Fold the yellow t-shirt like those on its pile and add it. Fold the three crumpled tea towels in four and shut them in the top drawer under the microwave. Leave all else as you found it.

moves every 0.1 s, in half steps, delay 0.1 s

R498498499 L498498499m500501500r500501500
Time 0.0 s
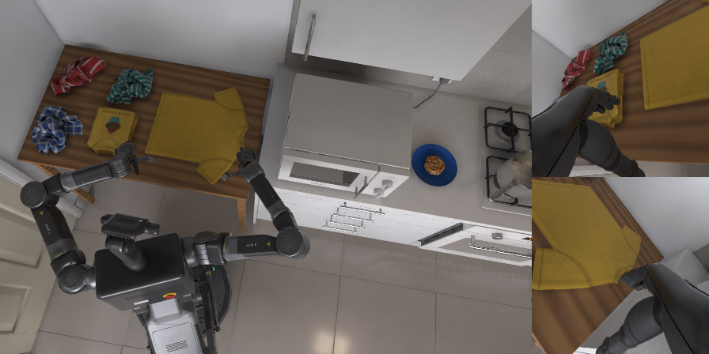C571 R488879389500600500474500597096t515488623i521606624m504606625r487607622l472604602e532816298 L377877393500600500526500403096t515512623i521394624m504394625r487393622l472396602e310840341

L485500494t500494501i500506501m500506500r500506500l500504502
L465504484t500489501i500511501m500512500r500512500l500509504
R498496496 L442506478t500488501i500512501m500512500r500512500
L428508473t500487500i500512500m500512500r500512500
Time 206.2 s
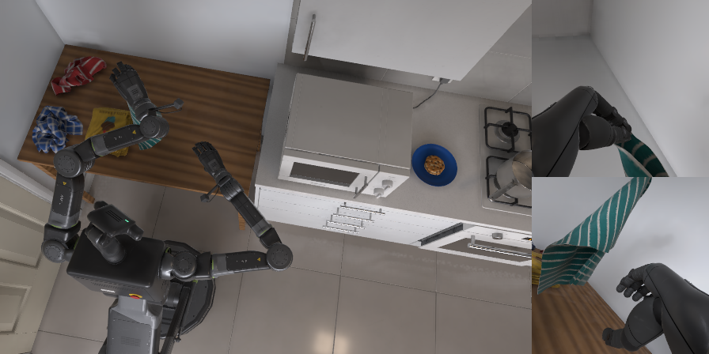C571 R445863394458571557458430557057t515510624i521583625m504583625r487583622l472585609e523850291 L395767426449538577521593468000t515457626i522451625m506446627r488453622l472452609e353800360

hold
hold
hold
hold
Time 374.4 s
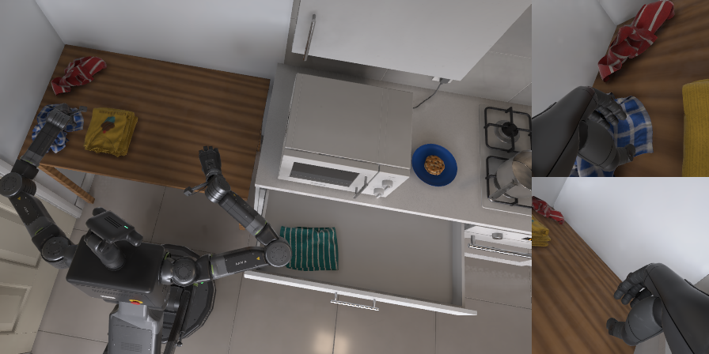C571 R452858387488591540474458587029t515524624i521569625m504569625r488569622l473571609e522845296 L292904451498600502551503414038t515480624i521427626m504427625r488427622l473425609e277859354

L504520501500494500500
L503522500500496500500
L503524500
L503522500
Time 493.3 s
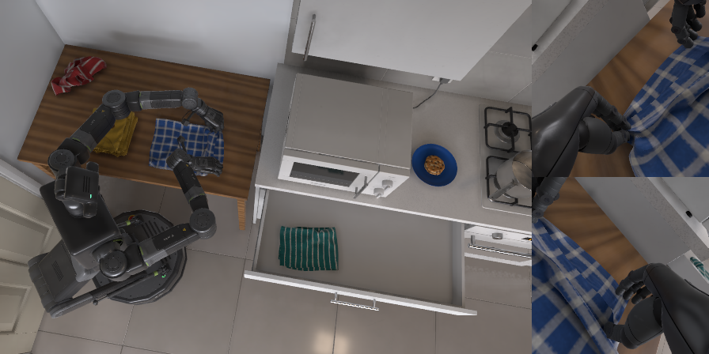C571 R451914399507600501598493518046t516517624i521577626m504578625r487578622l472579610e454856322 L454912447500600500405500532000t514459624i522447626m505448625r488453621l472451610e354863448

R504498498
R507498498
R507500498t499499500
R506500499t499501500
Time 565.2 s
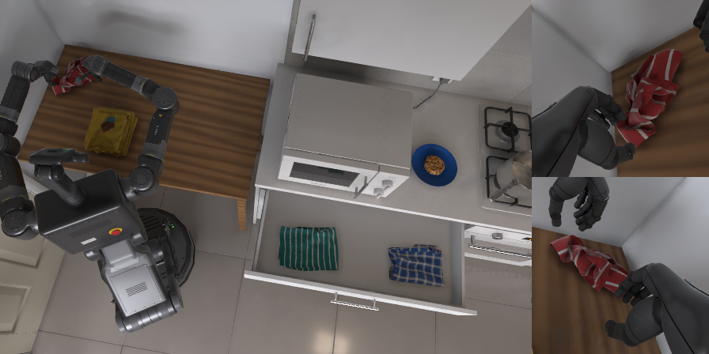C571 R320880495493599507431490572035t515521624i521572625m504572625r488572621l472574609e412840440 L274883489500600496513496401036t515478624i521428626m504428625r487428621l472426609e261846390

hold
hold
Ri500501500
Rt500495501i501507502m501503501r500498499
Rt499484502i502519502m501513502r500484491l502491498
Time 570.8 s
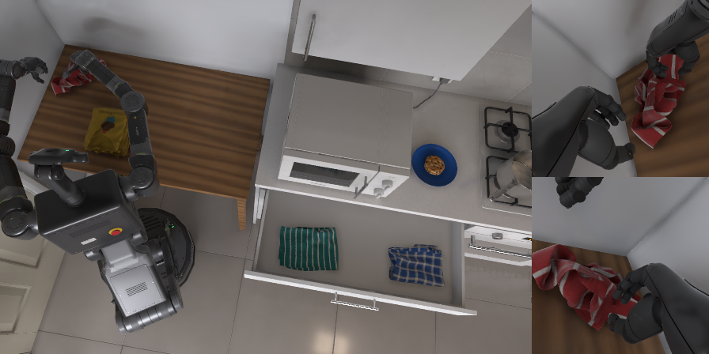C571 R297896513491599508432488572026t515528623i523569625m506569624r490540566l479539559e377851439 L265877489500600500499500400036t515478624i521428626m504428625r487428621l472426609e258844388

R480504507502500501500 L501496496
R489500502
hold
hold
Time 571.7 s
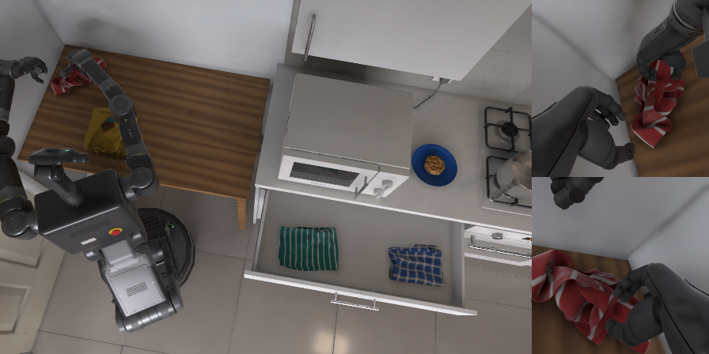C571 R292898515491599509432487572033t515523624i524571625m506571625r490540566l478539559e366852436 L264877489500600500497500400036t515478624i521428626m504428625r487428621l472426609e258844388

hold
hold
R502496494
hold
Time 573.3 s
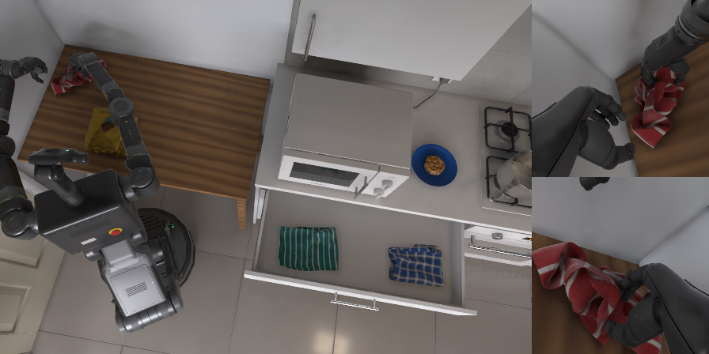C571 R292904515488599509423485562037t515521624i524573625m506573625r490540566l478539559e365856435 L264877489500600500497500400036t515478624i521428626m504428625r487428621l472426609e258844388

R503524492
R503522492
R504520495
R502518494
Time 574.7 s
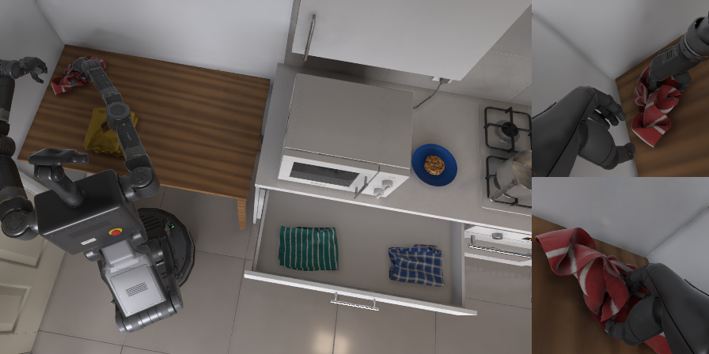C571 R292913514488599509423485562033t515523624i524571626m507571625r490540566l478539559e360861432 L264877489500600500497500400036t515478624i521428626m504428625r487428621l472426609e258844388

R508504493t501505500i500494500m500494500
R508504493
R509504491t501505500i500495500m500493499
R509504491t500505500i500494500m500493499
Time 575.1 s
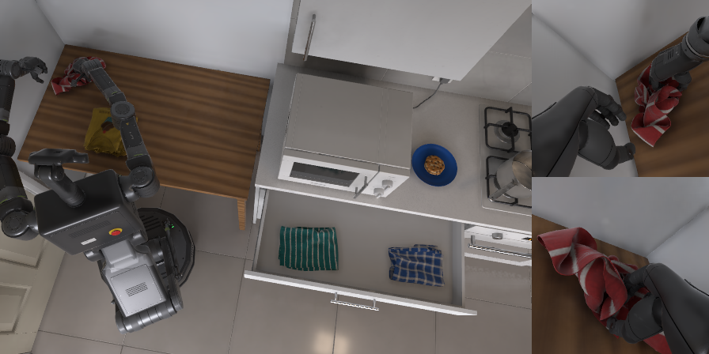C571 R292913514488599510423485561025t515527625i524565626m507568626r490540566l478539559e364862434 L264876489500600500497500400036t515478624i521428626m504428625r487428621l472426609e258844388

R509504491t500505500i500494500m500493499
R509504491t500505500i500493500m499493500
R510506490t501506499i500492499m499493499
Rt501506500i500492499m500493499e512498504
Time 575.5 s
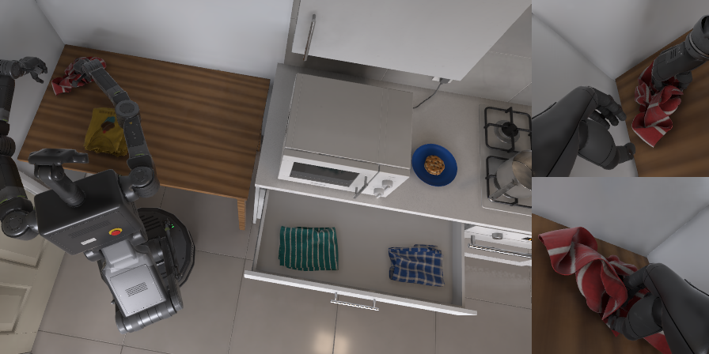C571 R293913513488599510423485562015t514531625i524559626m506563626r490540566l478539559e369862436 L264877489500600500497500400036t515478624i521428626m504428625r487428621l472426609e258844388

R509504491t501506500i499492499m500493499
R509504491i499493499m500493499
R507504490t501507499i499498499m500493499
R507506490t501509499m500493499
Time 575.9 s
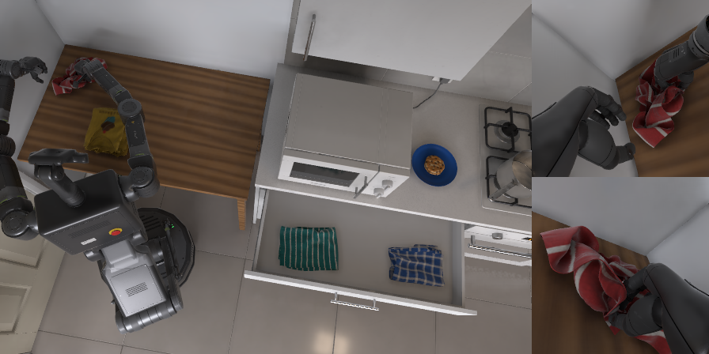C571 R294913513488599510423484562007t514534625i524554626m507557626r490540566l478539559e372862437 L264876489500600500497500400036t515478624i521428626m504428625r487428621l472426609e258844388

R509506491t501510497i498493498m499495498
R509506491t503523491i497485495m498489494r500500498l501500498
Rt505535482i495478491m498482489r500500497
Rt506539479i494478490m499482489r500500497l501500497
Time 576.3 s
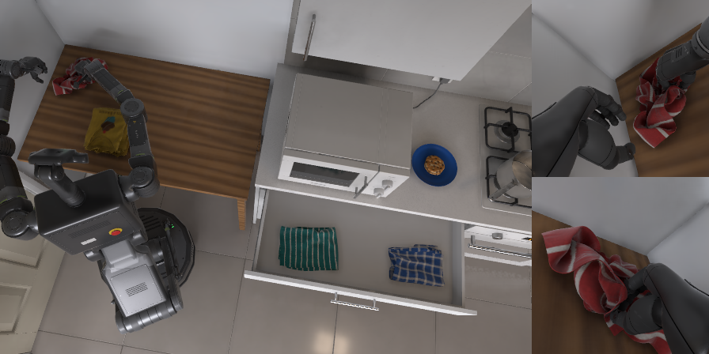C571 R295913512488599510423484562001t514538625i525553626m506554625r490540565l479539558e375862438 L264876489500600500497500400036t515478624i521428626m504428625r487428621l472426609e258844388

Rr500500497
Rr500500497l501500498
Ri494479490r500500497l500500498
R504502495r500500497l500500498
R506492495l500500498
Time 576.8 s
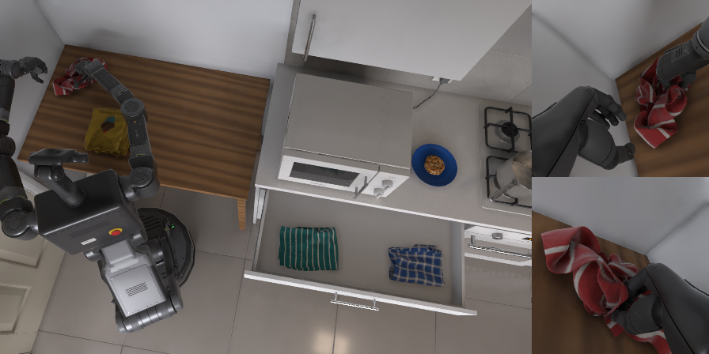C571 R295913512488599510423484562000t513538624i524551626m505554625r490540561l479540555e375862438 L264877489500600500497500400036t515478624i521428626m504428625r487428621l472426609e258844388

R509482494r500501497l500501498
R512472494l500501498
R515464493
R518462493r499501499l500501499
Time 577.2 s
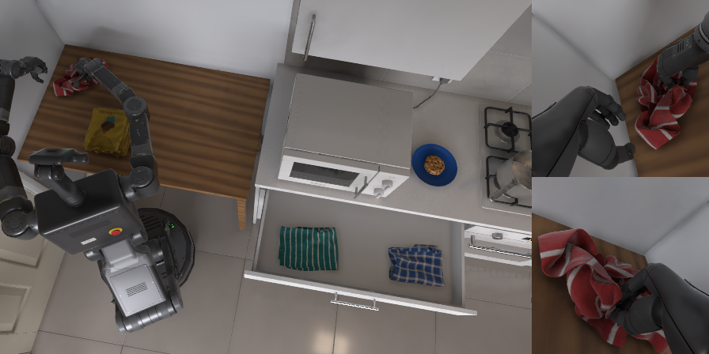C571 R297910511488599509423485562000t513538624i525550625m505555625r490541558l479540552e378860439 L264877489500600500497500400036t515478624i521428626m504428625r487428621l472426609e258844388

R520464493l500501499
R520468490r500501499
R520472490r500501499
R519474491r500502499
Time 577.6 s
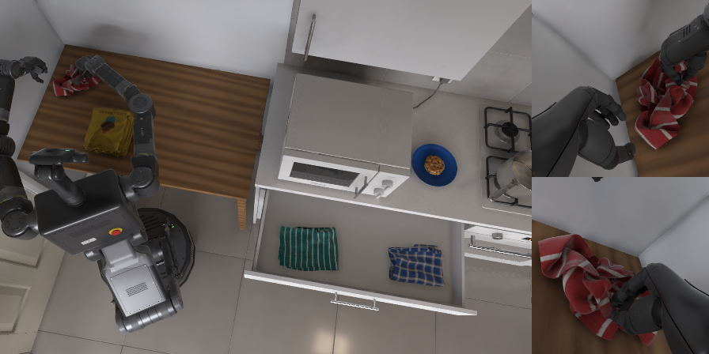C571 R301903510488599509423485562000t513538624i525550625m505555625r490541557l478541551e384857440 L264876489500600500497500400036t515478624i521428626m504428625r487428621l472426609e258844388

R513482492
hold
hold
hold
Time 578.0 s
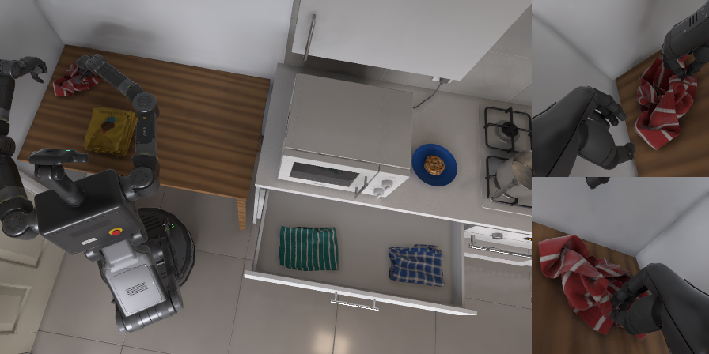C571 R303901510488599509423485562000t513538624i525550625m505555625r490543556l478542551e388855441 L264876489500600500497500400036t515478624i521428626m504428625r487428621l472426609e258844388

hold
hold
R498496499
hold
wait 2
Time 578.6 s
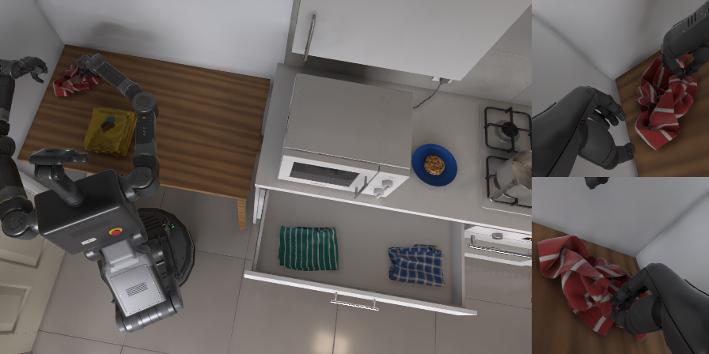C571 R302900510488599509423485562000t513538624i525550625m505555625r490543556l478542551e388855441 L265876489500600500497500400036t515478624i521428626m504428625r487428621l472426609e258844388

R505492496 L501506498500498500500
R511486495 L503514500502496501500
R516482495 L504522501502494501500
R519480494 L504524501500492503500
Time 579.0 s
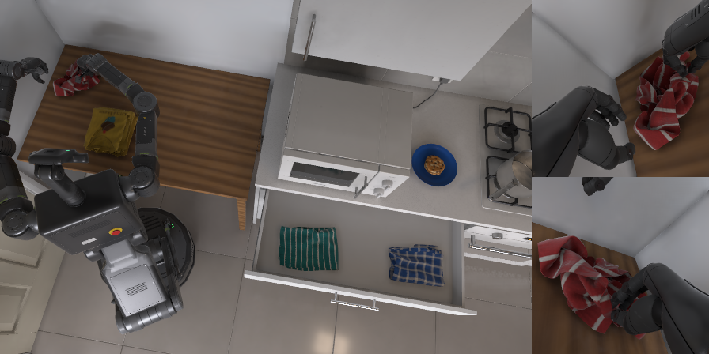C571 R304899510488599509423485562000t513538624i525550625m505555625r490543556l478542551e389855441 L265879490500600500499500400036t515478624i521428626m504428625r487428621l472426609e258845389

R519478494 L506526502500492503500
R522476494 L508526503500492503500
R523478492500502500500 L505528504502492501500
R525478493500504500500e524484500 L504526501502492501500
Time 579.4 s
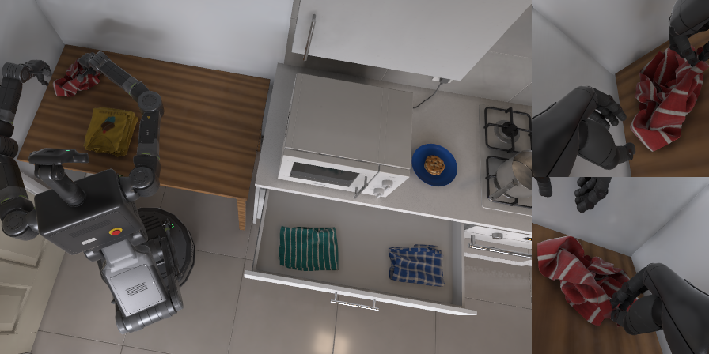C571 R308895509488599509423485562000t513538624i525550625m505555625r490543556l478542551e394853442 L266884491498600500505500400036t515478624i521428626m504428625r487428621l472426609e258848389

R525480496500506500500 L504524501502494501500
R525480496500506500500 L504522501502494501500
R521484495500504500500 L504518501502494501500
R518486496 L504514498502496501500
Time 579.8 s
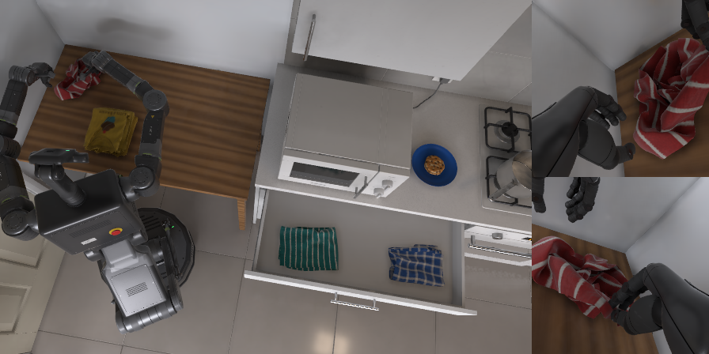C571 R313892509488599510425485565000t513538624i525550625m505555625r490543556l478542551e400850442 L267890492497600501510501400036t515478624i521428626m504428625r487428621l472426609e259850389

R510490497500502500500 L501506498
hold
hold
hold
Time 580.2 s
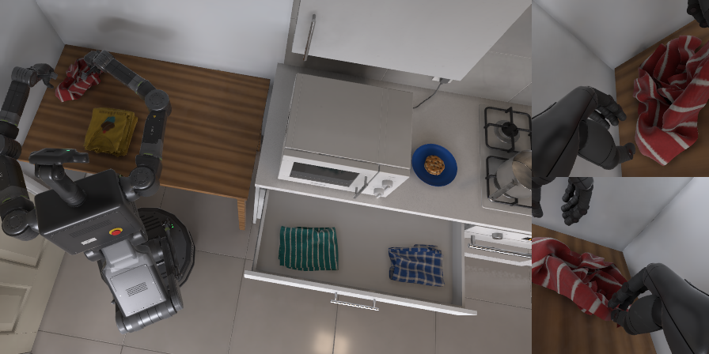C571 R315890509488599510426485565000t513538624i525550625m505555625r490543556l478542551e402849442 L267892492497600501511502401036t515478624i521428626m504428625r487428621l472426609e259852389

hold
hold
L504506491500494500500
L508516486501488498500
L509524484500484497500e492508494
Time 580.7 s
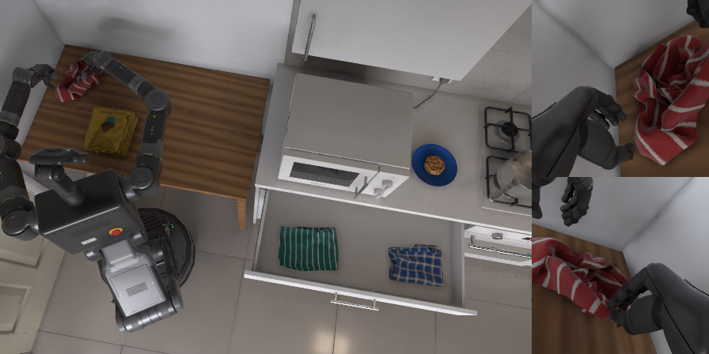C571 R315890509489599510426485565000t513538624i525550625m505555625r490543556l478542551e402849441 L268893492497600501513502401036t515478624i521428626m504428625r487428621l472426609e259852389

L509526484500480497500
L511528485500478497500
L511534485500478497500
L505536489501482498500
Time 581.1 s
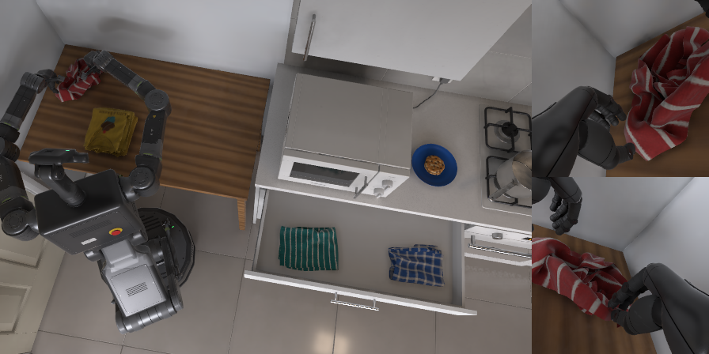C571 R315890509489599510426485565000t513538624i525550625m505555625r490543556l478542551e402849441 L270899489498600501527501404036t515478624i521428626m504428625r487428621l472426609e257854388

L502538494501488498500
L500540497501494498500
L501536498
L501536496
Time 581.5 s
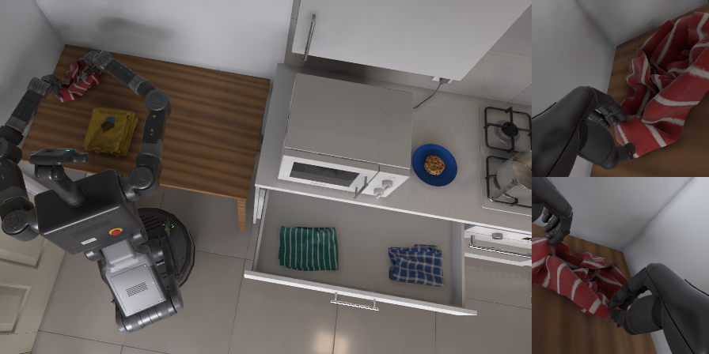C571 R315890509489599510426485565000t513538624i525550625m505555625r490543556l478542551e402849441 L270907489500600502535502406036t515478624i521428626m504428625r487428621l472426609e257858388

L500532497500500500500
L500528497
L500522497
L500512497
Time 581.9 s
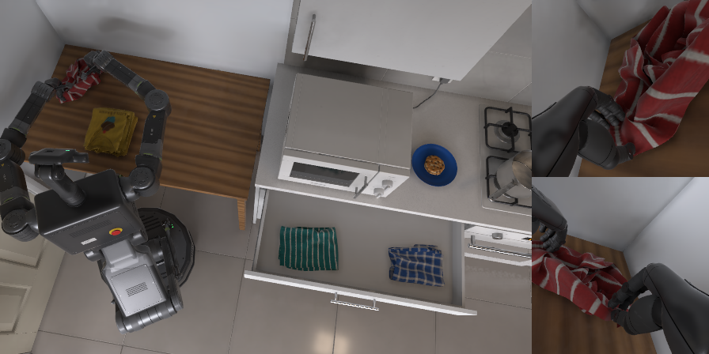C571 R315890509489599510426485565000t513538624i525550625m505555625r490543556l478542551e402849441 L270914488500600501535501406036t515478624i521428626m504428625r487428621l472426609e258862388

hold
hold
hold
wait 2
Lt500496500i500505499m500503500r500504500l500504500
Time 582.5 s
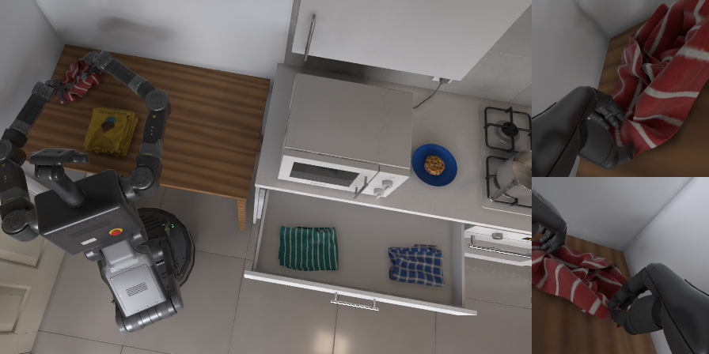C571 R315890509489599510426485565000t513538624i525550625m505555625r490543556l478542551e402849441 L270915489500600501535501406036t515479624i521428626m504428625r487428621l472426609e258863388

R500496497 L497502500t500495500m500504500r500505500l500505500
L496502502i500505500r500505500l500505500
L496502502t500495500i500503500m500504500r500505500l500505500
L496502502t500496500i500503500m500504500r500505500l500505500
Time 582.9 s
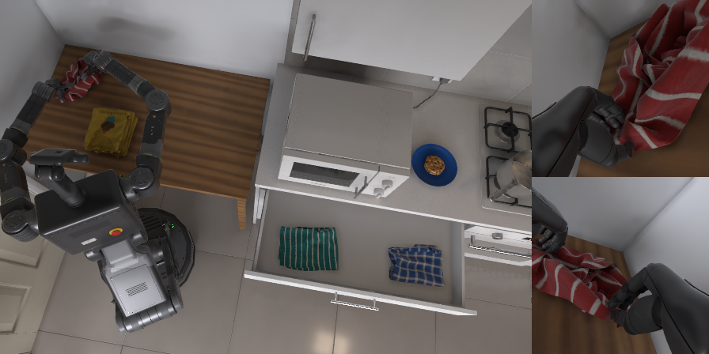C571 R315890508489599510426485565000t513538624i525550625m505555625r490543556l478542551e402849441 L270914489500600501535501406028t515475624i521433625m504432625r487433621l472431609e259863388

L496502502t500495500i500504500m500504500r500505500l500505500
L496502502t500495500i500504500m500504500r500505500l500505500
L499502502t500495500i500504500m500504500r500505500l500505500
L499502502t500495500i500504500m500504500r500505500l500505500
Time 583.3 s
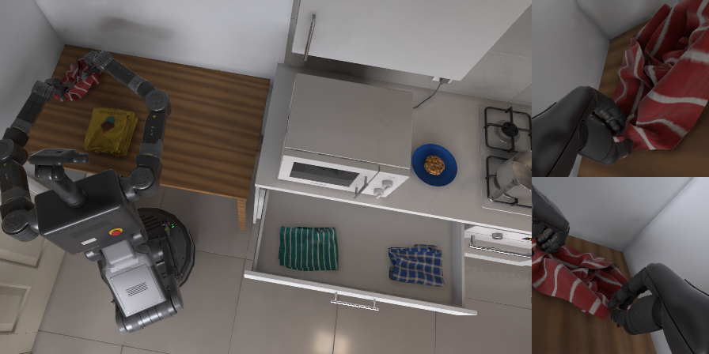C571 R315890508489599510426485565000t513538624i525550625m505555625r490543556l478542551e402849441 L270914490500600501535501406019t515471625i521438625m504437625r487439622l472437609e260863389

L496502502t501495500i500504500m500504500r500505500l500505500
L496502502t501494500i500504500m500504500r500505500l500505500
L496502502t501494499i500505500m500504500r500505500l500505500
L496502502t500494499i500505500m500504500r500505500l500505500
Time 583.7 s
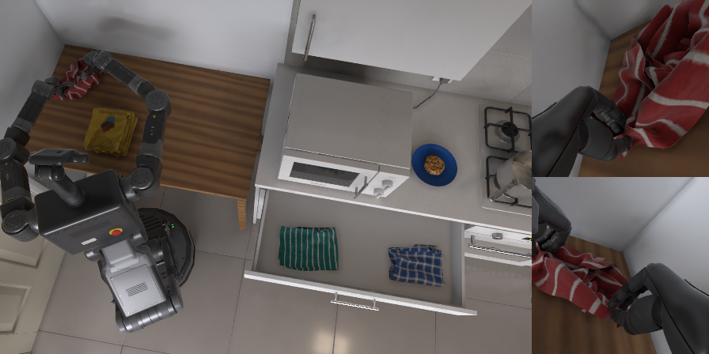C571 R315890508489599510426485565000t513538624i525550625m505555625r490543556l478542551e402849441 L269914491500600501535501406010t515466625i521442625m504442625r487445622l472444609e261862389

L498502503t500494500i500505500m500504500r500505500l500505500
Li500505500m500504500r500505500l500505500
L497502500t500498500i500506499m500504500r500504500
Lt501500499i500507498m500505500
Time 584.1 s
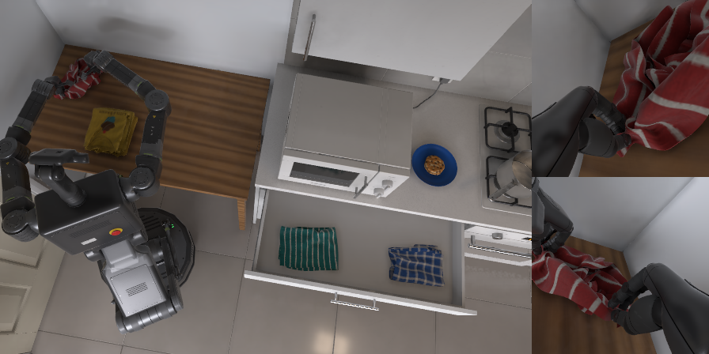C571 R315890508489599510426485565000t513538624i525550625m505555625r490543556l478542551e402849441 L269914492500600501535501406003t514464625i521446626m504446625r487451622l472450609e263862390

Li500507498m500505500
Lm500506500
Lt502483495i499507497m500503498
Lt504468488i498513494m500505496
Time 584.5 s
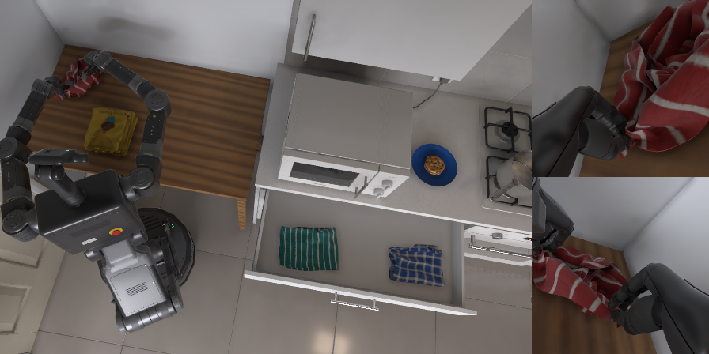C571 R315890509489599510426485565000t513538624i525550625m505555625r490543556l478542551e402849441 L269914493500600502535502406001t514467625i521451625m504451626r487453622l472451609e263862390

Lt506458479i498519490m501508493
Lm501510494
hold
L498496496
R501494498502502501500 L498484496
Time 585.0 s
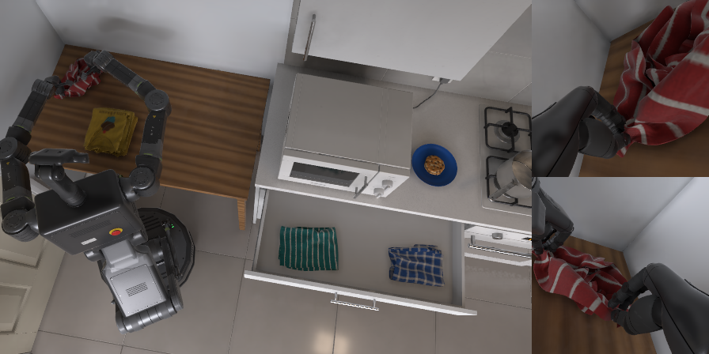C571 R315890509489599510426485565000t513538624i525550625m505555625r490543556l478542551e402849441 L269914492500600502535502406000t514463625i520448626m503449625r487453622l472451609e263862390

R504490498 L498470496i499522489
R506486499500504500500 L500458497502500501500
R507486498500504500500 L501450496502502501500e494472501
R506484499500504500500 L502448494503502500500e493470500
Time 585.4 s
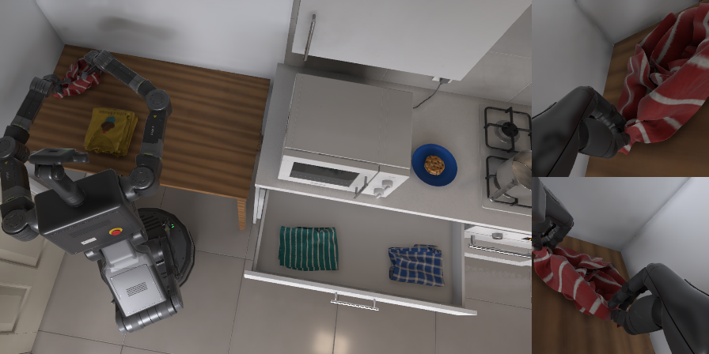C571 R316889509488599511427484567000t513538624i525550625m505555625r490543556l478542551e403848441 L269910492499600502535502406000t514463624i521448626m503449625r487453622l472451609e262860390

R508482499500504500500 L501444496503502500500
R508476499500506500500 L502442497503502500500
R513476499501506498500 L502440494502502501500
R512470501500506500500 L504440495504502501500
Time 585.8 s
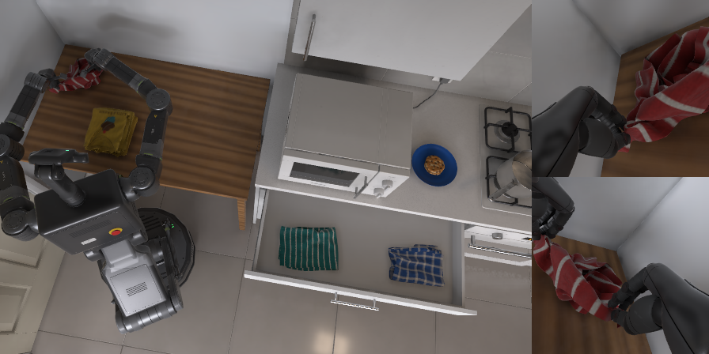C571 R317886509488599511429484569000t513538624i525549625m505555625r490543556l478542551e404847441 L269899492499600503533504406000t514463624i521448626m503449625r487453622l472451609e260854390

R514468501500506500500 L504438495506502502500
R514464498502506501500 L504440495506502502500
R516462499502506501500 L504438495506502502500
R516462499502506501500 L504442495504502501500
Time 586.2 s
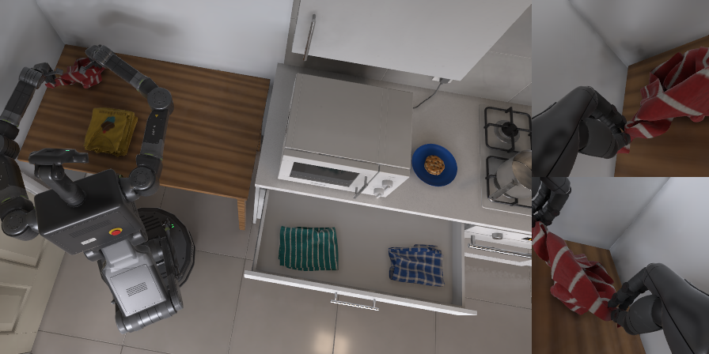C571 R320880510489599512432484572000t513538624i525549625m505555625r490543556l478542551e406844441 L270887492498600507532507406000t514463624i521448626m503449625r487453622l472451609e258849389

R514462501500506500500 L504446495504502501500
R513462499500506500500 L504452495503502502500
R511464498500504500500 L504456495503502502500
R512468497503504500500 L504460495e506478499
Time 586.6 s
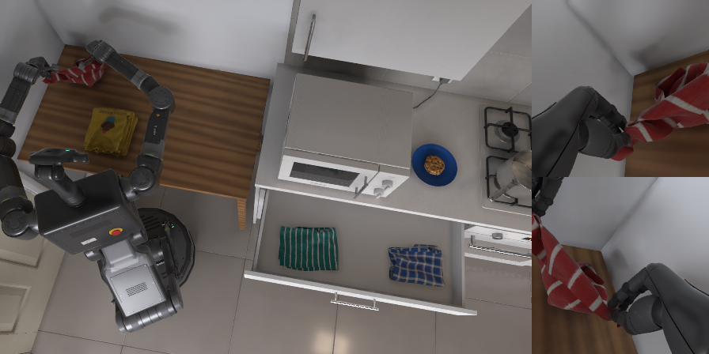C571 R323872510489599512436483575000t513538624i525549625m505555626r490543556l478542551e408841440 L271876492497599510530510405000t514463624i521448626m503449625r487453622l472451609e258844388

R510474497 L501470496503500500500e503482500
R505486496500502500500
R501494498 L500496497
hold
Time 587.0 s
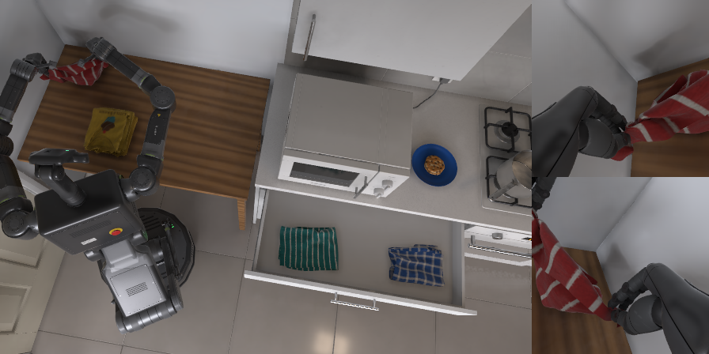C571 R325868510489598514437482576000t513538624i525549625m505555626r490543556l478542551e409839440 L271870492496599512530512405000t514463624i521448626m503449625r487453622l472451609e258841388

hold
hold
hold
hold
hold
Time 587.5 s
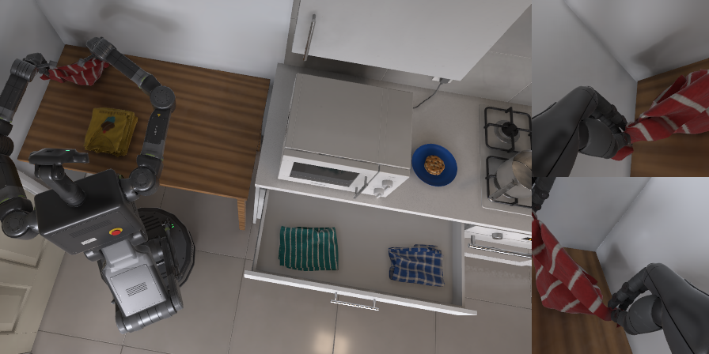C571 R325868511489598513437483576000t513538624i525549625m505555626r490543556l478542551e409839440 L272870492496599512530512405000t514463624i521448626m503449625r487453622l472451609e258841388

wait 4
R502484497502502501500 L500482497502502501500
R507470498503502502500e505484496 L503468500504502501500
R510458497505502504500 L506454499507500500500
R511454495505502504500 L507452498508500503500
R511450495505504504500 L506448499508502503500
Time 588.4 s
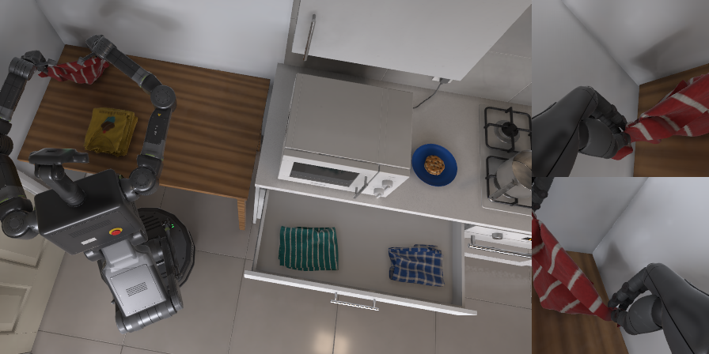C571 R327863511487598515438480576000t513538624i525549625m505555626r490543556l478542551e410836439 L272865492496599514529515406000t514463624i521448626m503449625r487453622l472451609e258839388

R512446497506504502500 L506444499508502503500
R512444497506504502500 L506440499509500501500
R514440495505504504500 L507438498509500501500
R515438496506504505500 L507434498510502503500
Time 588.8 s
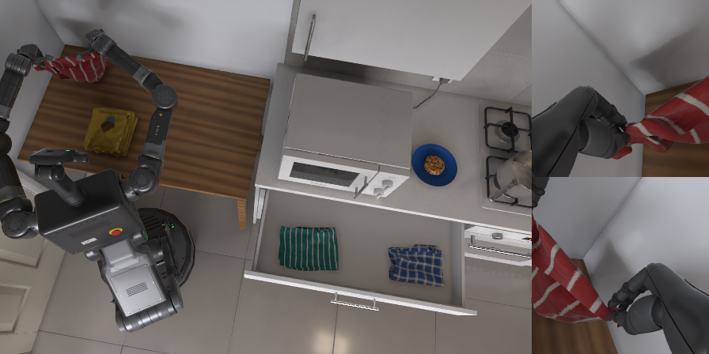C571 R329853511486597519441476577000t513538624i525549625m505555626r490543556l478542551e412833438 L273854493494598519528520406000t514463624i521448626m503449625r487453622l472451609e260834388

R515434496506504505500 L510432497510502503500e512466497
R515434493506506505500 L509428494510502503500
R515428493508506506500 L509426494510502503500
R515428493508506506500e503468490 L508426493510502503500
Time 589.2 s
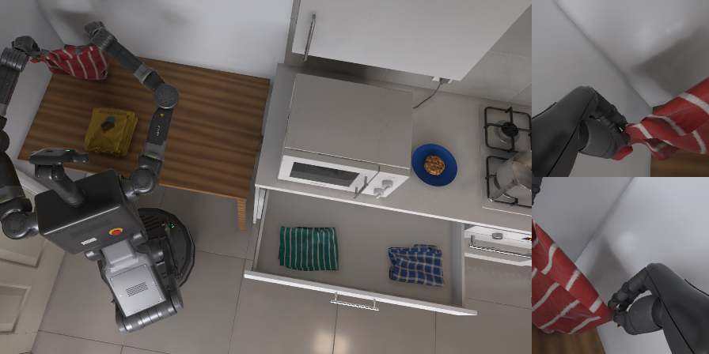C571 R332840511483596524444471578000t513538624i525549625m505555626r490543556l478542551e414829437 L275841493493596526527527408000t514463624i521448626m503449625r487453622l472451609e261828387

R515426493506504505500 L509424494512500504500
R516426492508504503500 L509424494512500504500
R516426492509506504500 L510426493512502504500
R515424493512506507500m500481489 L509424491513502502500
